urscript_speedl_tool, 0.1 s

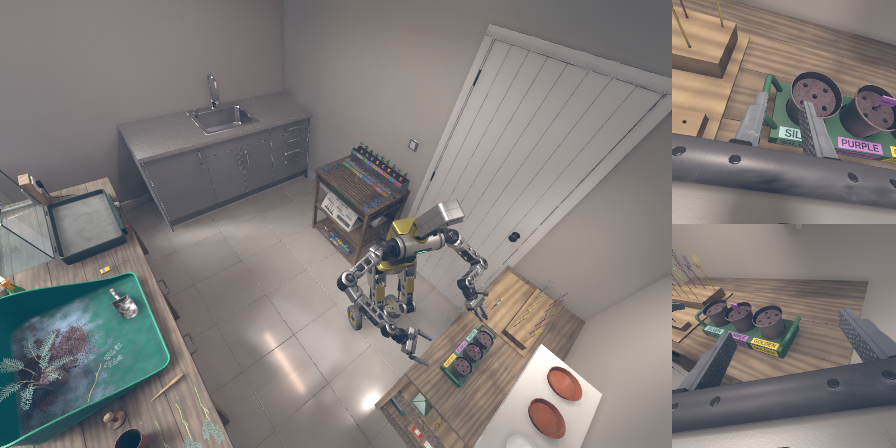R 567 1288 448, 91 26 -33, -35 0 -94, 110. L 966 1374 667, 55 50 -67, -77 0 -63, 34. Base. Camera 1475, 8 73 68, 99 -11 0

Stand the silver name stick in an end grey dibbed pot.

speedl(in_tool([0.000, 0.000, 0.000, 0.00, 0.00, 0.00]), a=5) # right
rq_move(0) # right
speedl(in_tool([-0.038, -0.242, -0.025, 0.00, 0.00, 0.00]), a=5) # left
rq_move(175) # left
set_base([0.000, 0.000, 0.00])
